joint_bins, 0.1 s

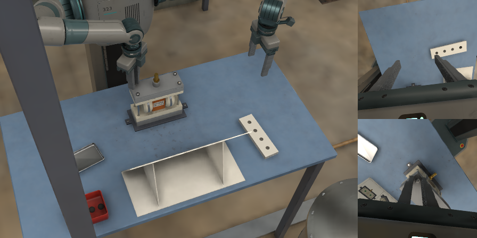R joints 128 24 -107 124 -61 73 51, 431 -60 1080, 0 -1 -100, -63 78 -1, 22. L joints 116 62 -94 104 107 -105 -48, 538 399 1119, 0 0 -100, 100 -3 0, 98. Torso joints 671. Base. Camera 1532 -394 2420, -53 26 -81, 39 92 3

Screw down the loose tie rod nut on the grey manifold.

123 129 134 129 125 133 90 44 128 128 128 128 128 128 128 195 128 128 128 128
